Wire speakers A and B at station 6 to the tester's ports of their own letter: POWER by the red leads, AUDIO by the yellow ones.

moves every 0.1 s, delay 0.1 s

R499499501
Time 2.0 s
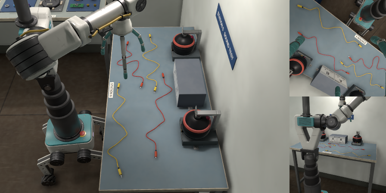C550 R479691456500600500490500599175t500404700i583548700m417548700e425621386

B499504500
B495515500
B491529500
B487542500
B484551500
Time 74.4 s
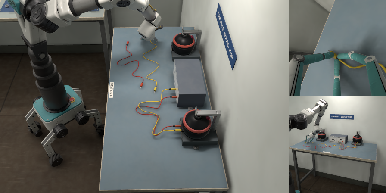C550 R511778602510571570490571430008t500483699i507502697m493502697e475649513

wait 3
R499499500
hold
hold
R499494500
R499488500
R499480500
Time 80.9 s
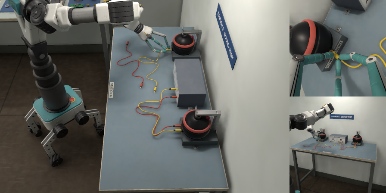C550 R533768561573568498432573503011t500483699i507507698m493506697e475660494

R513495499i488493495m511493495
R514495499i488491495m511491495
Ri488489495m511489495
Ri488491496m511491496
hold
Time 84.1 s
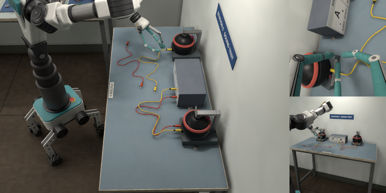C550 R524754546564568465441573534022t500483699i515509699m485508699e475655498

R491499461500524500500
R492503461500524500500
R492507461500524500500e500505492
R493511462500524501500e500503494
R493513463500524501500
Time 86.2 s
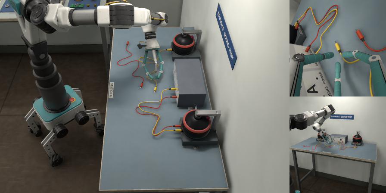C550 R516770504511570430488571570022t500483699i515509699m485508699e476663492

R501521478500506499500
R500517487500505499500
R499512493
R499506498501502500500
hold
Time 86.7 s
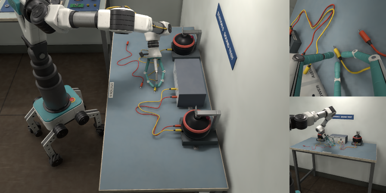C550 R516777497507570429494571570020t500483699i515507699m486507699e476667490

Ri499502501m500502501
Rm500503501
Ri499504502m500504502
Ri499505502m500505502
Ri481494494m518494494
Rm519494494
Ri487495495m514494495
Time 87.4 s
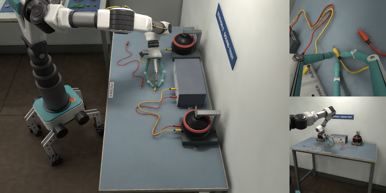C550 R516778497506571430494570571015t500483699i511505699m488505699e476668490

Ri488498496m512498496
R498498500m511499497
hold
hold
hold
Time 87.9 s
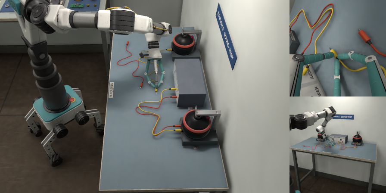C550 R516778496506571430494570571008t500483699i507502697m493502697e476668489

hold
hold
R498494500
R498488500
R498480500
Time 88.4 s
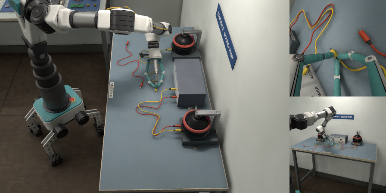C550 R516778496506571430494570571008t500483699i507502697m493502697e476668489

R499475500
R499480501
hold
hold
hold
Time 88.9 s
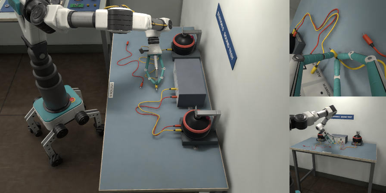C550 R516771496506571430494570571008t500483699i507502697m493502697e474665487

hold
R498496500499496500500
R498494501499491500500
R497491502500485500500
R496488503500480500500
R496485505500477500500
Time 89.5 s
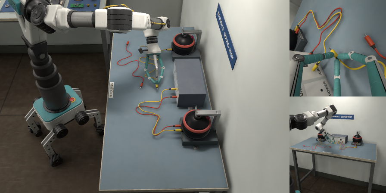C550 R516770497512571430488571570008t500483699i507502697m493502697e473663485

R497485507500476500500
R497486509500476500500
R497487510500476500500
R498489512500476499500
R498491513499476499500
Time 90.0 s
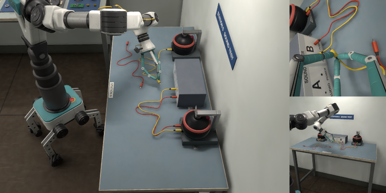C550 R517764500534571438465570562008t500483699i507502697m493502697e468659477

R499494513499476500500
R499497514500476500500
R500499513500476500500
R501500513500476500500
R502502512500476500500e486503478
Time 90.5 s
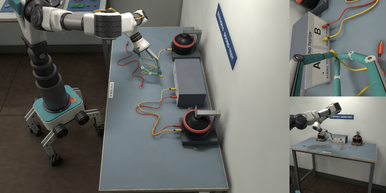C550 R519763506553571454447571546008t500483699i507502697m493502697e463659470

R503504512500476500500e485500478
R504505510500475500500e484496481
R505506509500475499500e485490486
R506507507500476499500e487484492
R506508506500476500500e488480496
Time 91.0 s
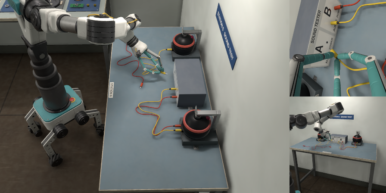C550 R522765512566571475434571525008t500483699i507502697m493502697e457658462

R507507504500477500500e489478499
R506506503500478500500
R505505501500482500500
R504504501500487500500
hold
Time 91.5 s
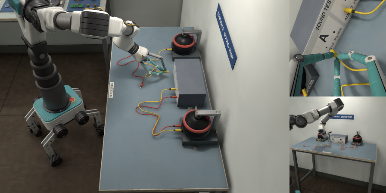C550 R525768516571570497430571502008t500483699i507502697m493502697e453650461

R502501501
R500500500500499500500
hold
R499499500
hold
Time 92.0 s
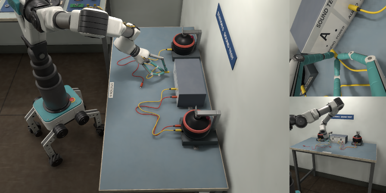C550 R526769516571570502430571498008t500483699i507502697m493502697e452649461

hold
R503499501
R508500502
R509500502
R507499501
R505498501
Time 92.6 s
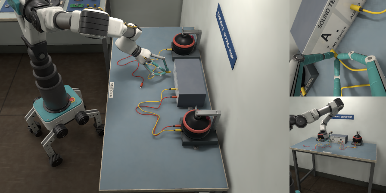C550 R528770516571570502430571498008t500483699i507502697m493502697e453650461

R503498501
R503498501e502500503
R503498500
R503498500
hold
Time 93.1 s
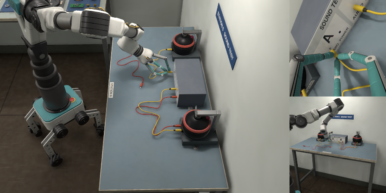C550 R531770516571571502429571498008t500483699i507502697m493503697e454650462

hold
hold
R503497499
R506497497
R508496497
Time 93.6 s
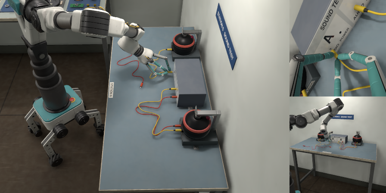C550 R531770516571571502429571498009t500483699i506503697m493504698e454650462

R509496498
R510495499
R511495499
R513494499
R513494500
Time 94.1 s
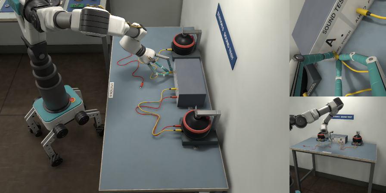C550 R533769515570571502429570498012t500483699i506507697m493508698e454649463

R512495500i488491495m511490495
Ri489490495m512489495
hold
hold
R503499500e502502500
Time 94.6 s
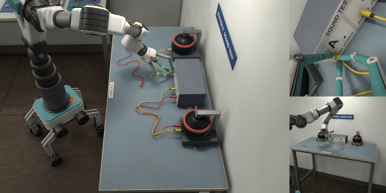C550 R535768515570571502429570498014t500483699i506508697m492509698e454648463

R499500500
R495502500
R492503501
hold
R495500501i490497496m512496496
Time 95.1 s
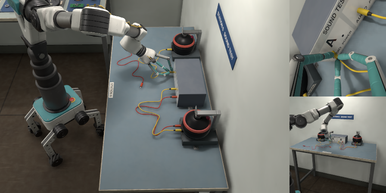C550 R534769516571571502429571498008t500483699i506502696m493503697e454649463

Ri489500496m511498496
hold
hold
hold
Ri509508503m492507502
R497498500i511509504m490508503
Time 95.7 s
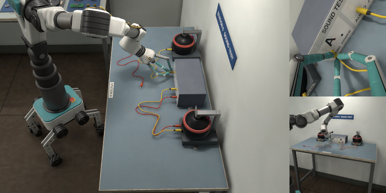C550 R533769516571570502430571498008t500483699i506501696m493503697e454650462

R496497500i512510504m490508503
R497495500i504503501m496502501
R496492501500504500500i499499499m501499499
R494490502500509500500i497498499m502498499
R492486503500515500500e506506504
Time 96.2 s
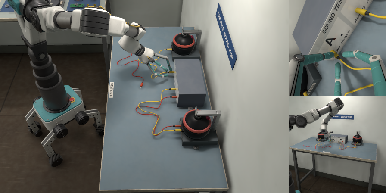C550 R532768516571570500430571499023t500483699i516510699m484509700e453649462

R490484504500520500500i499499500e509510505
R488481504500523500500e511511507
R485479504500524500500e512511509
R483478504500525500500e514507514
R481478504500525500500e515502520
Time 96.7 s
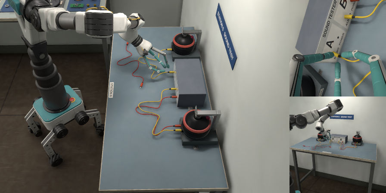C550 R528761516568571480432571520022t500483699i515508699m485509699e457652464

R479481504499525500500
R478483505499524500500
R476487505500524500500
R475491505500525500500
R474497504500525500500
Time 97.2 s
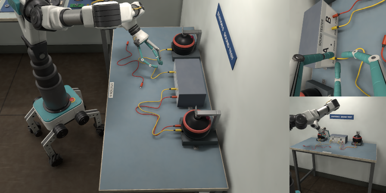C550 R519755516557571457444571542021t500483699i515508699m485509699e463650475

R475502505500525500500
R476507505500524500500
R477511504500524500500
R479514503500525500500
R482517503500525500500
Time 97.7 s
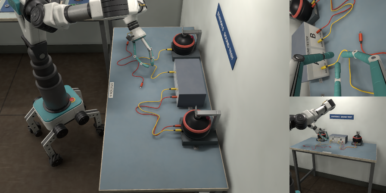C550 R508757516538571440462571559021t500483699i515508699m485509699e470650489

R484519503500525500500
R486519503500524500500
R489518502500524500500
R492515501500522500500
R495511500500518500500
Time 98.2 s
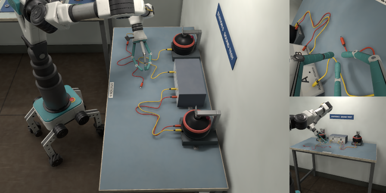C550 R501765517515570430485571569021t500483699i515508699m485509699e476656500

R496507500501513499500
hold
hold
R499499500500501500500
hold
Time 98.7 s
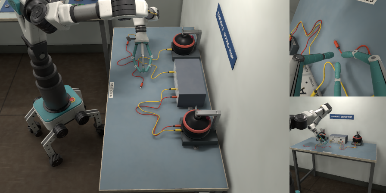C550 R499768517505571429496571571021t500483699i515508699m485509699e477659502

hold
hold
R498500493
R497503485
R497510474500501500500
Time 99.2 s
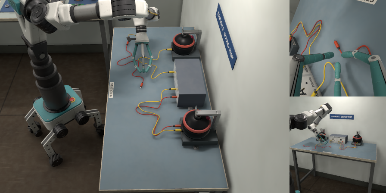C550 R499768516505571429496571570021t500483699i515508699m485509699e477659502

R497515469
R497520472
R497521479500501500500e500515485
R497518487
R498512493500501500500
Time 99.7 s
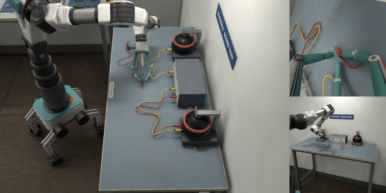C550 R498776505503571429497571570021t500483699i515508699m485509699e476664494

R498506498
R498503499
Ri500503501
Rm501504501
hold
Ri501505502m501505502
Ri482493495m518494495
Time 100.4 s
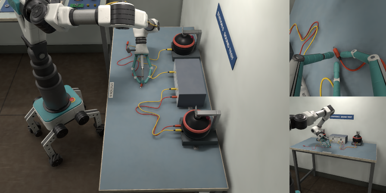C550 R498778505503571429497571571019t500483699i514506699m485505699e476665494

hold
Ri486494495m513495496
Ri491499497m510501497
Ri492500498m510502498
Ri493500498m510502498
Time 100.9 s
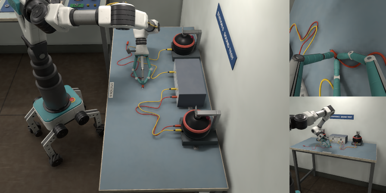C550 R498778504503571429497571571008t500483699i507501697m492502697e477665494

hold
hold
hold
hold
R499494500
R499488500
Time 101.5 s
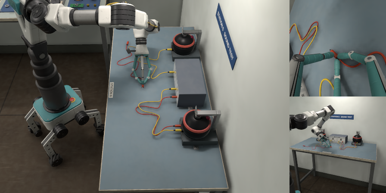C550 R498778504503571429497571571009t500483699i507501698m493503698e477665494

R499480500
R498476500
R498480500
hold
hold
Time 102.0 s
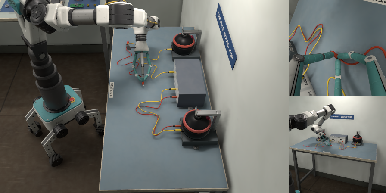C550 R498772504503571430497570571009t500483699i508502698m494505698e475662491

hold
hold
R499496500500496500500
R499494500500492500500
R500489500500485500500
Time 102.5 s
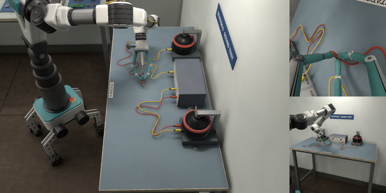C550 R498771504504571429495571571009t500483699i508502698m494505698e474661491

R502486499499481500500
R505484499499478499500
R507484498499477499500
R509486498499476500500
R511488497500476500500e487496475
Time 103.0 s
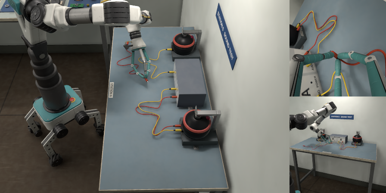C550 R502765504524570433476571566009t500483699i508502698m494505698e472656486

R513490497500476500500e486498472
R514493496499477499500e486501469
R514495496499476499500e485502471
R515498497499476499500e484502470
R515499497499476499500e482501469
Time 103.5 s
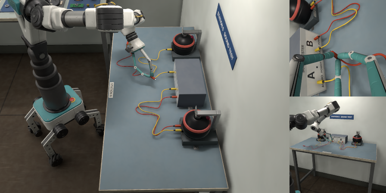C550 R509762503546570445455572554009t500483699i508502698m494505698e466655476

R515501497500477499500e481500471
R515502497500477499500
R515504497500476500500
R515505496499476499500
R515506496499476499500
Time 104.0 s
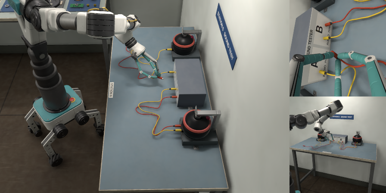C550 R518764502562569463440572535009t500483699i508502698m494505698e458654465

R515506496500476499500
R514506496500477500500
R512506496500477500500e488480499
R510506496500479500500e490484499
R508505496500483500500e493489500
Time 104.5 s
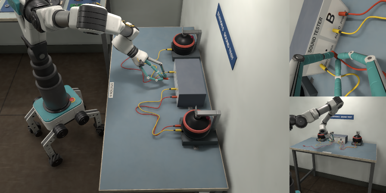C550 R525767502571569486433573513009t500483699i508502698m494505698e452646462

R506504497500488500500
R504502498
R503501500
R501500500500499500500
hold
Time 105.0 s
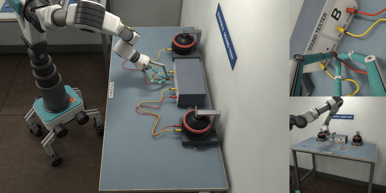C550 R527769502573569496431573504009t500483699i508502698m494505698e450643462

hold
hold
R504499502
R508499503
R509500502
R507499501
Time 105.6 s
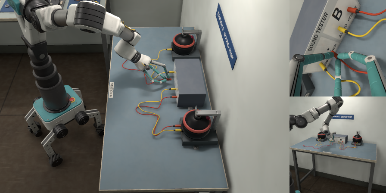C550 R529769502572569496431573503009t500483699i508502698m494505698e450644462

R505498500
R503498501
R503498501
R504498501
R503498500
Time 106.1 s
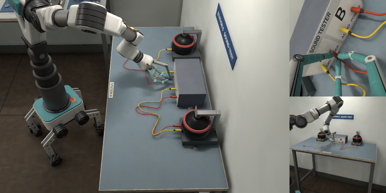C550 R531769503572569496431572503009t500483699i508502698m494505698e451644463

R502498500
hold
hold
R503497500
R505496500
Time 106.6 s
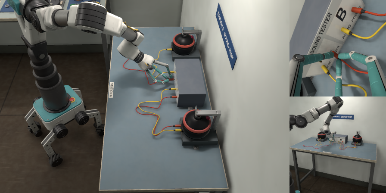C550 R532769502572569496431572503010t500483699i508503698m494507698e451644463

R507495501e503499504
R509495501e503499504
R510495500e503500503
R511495500e503501502
R511495500i491493496m507493497e503501502
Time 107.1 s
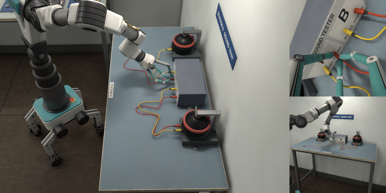C550 R534768502572569496431572504014t500483699i509507698m495510698e451643464

R512495500i490491496e503502502
Re502503501
Ri490492497m507492497
R508498500
hold
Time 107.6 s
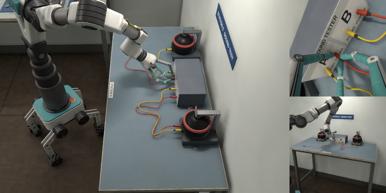C550 R535768502572570496430572504015t500483699i509509698m495511698e452643465

hold
R503499500
R498501500
R495503500
R492503501
R493502501
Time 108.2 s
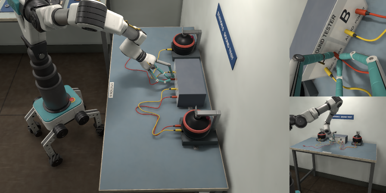C550 R534768502572569496431572504012t500483699i509505698m495508698e452643464

Ri492498497m508498497
Ri492501498m509500497
hold
Ri493501498
Rm509499497
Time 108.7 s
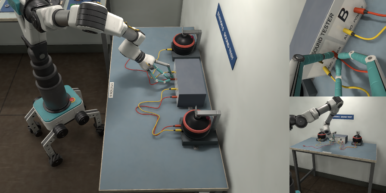C550 R534769503573569496431573503010t500483699i508502698m494506698e451645463

Rt500501500i507507502m490503502
Ri508508502m488504502
R496496500i508509502m487504502
R496493500i503502501m496501501
R493488502500498500500i499499500m502499500e496489504
R488483504500494500500e491481505
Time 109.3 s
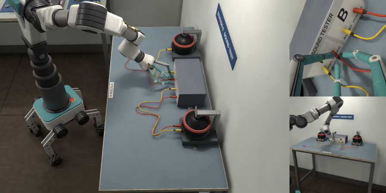C550 R533769502572569496431573503024t500484699i516511700m482509700e451644463

R482477509500490500500
R474475514500485500500i499499500e476476494
R467474523500481500500e469484483
R461476531500479500500e466493475
R457479538500479500500e468502471
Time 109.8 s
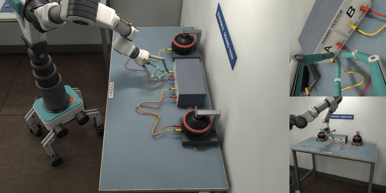C550 R525760508572569507431572493020t500484699i514509700m485508699e443635462

R454484544500479501500e473509471
R453488547500478501500e478516472
R454492549500478501500e484521474
R455496550500478500500e491526476
R455499550500478500500e497531479
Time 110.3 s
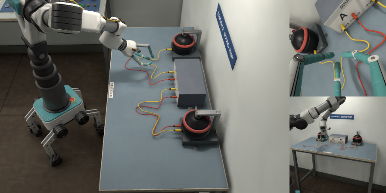C550 R507754527566570528436572472020t500484699i514508700m485508699e432638451

R455503550500478500500e504531484
R455505550500478500500
R456509550500478501500e517532495
R457512550500478501500e517549491
R458516549501478501500e517561490
